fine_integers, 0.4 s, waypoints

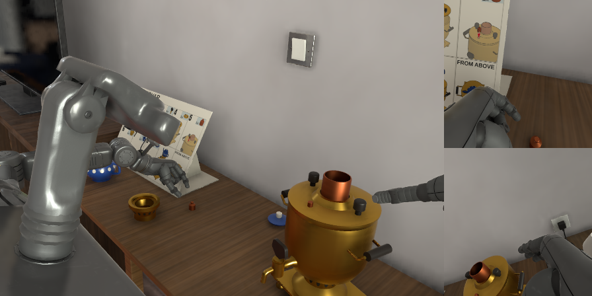R 495 -262 405, 24 84 -48, 95 -31 -7, 96, tips 15 -12 123, 21 106 124, 4 106 125, -13 107 122, -28 104 102. L 615 440 64, 32 -55 -77, -86 -50 0, 28, tips 15 -17 124, 15 -76 126, 7 -43 74, -10 -40 66, -22 -39 59. Camera -2 -432 652, 61 69 -39, 76 -65 4
49544,-26239,40541,-18574,-12845,-10340,9600,1495,-1203,12307,2111,10564,12424,395,10632,12533,-1254,10667,12163,-2814,10435,10223,61526,44008,6364,23181,-13317,8351,2764,1501,-1682,12443,1544,-7582,12551,662,-4309,7448,-1044,-4032,6618,-2168,-3862,5940

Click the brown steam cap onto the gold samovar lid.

49533,-26259,40540,-18565,-12835,-10351,9600,1492,-1200,12307,2112,10562,12425,393,10631,12533,-1256,10666,12164,-2815,10434,10224,61738,43575,6004,23178,-13318,8346,2609,1504,-1883,12445,1545,-7342,12552,661,-4300,7448,-1054,-4043,6633,-2143,-3862,5931
